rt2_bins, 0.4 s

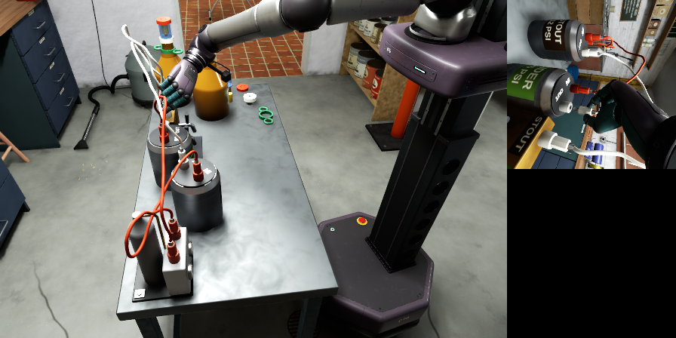R 722 -191 233, 78 -7 -62, 14 99 6, 5, tips 15 33 124, 17 60 125, 7 46 63, -10 44 55, -22 42 50. Base. Camera 754 671 726, -24 -72 -65, -95 32 0

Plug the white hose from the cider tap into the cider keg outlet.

0 128 128 118 128 128 128 255 128 128 128 128 128 128 128 128 128 128 128 128 128 128 128 128 128 128
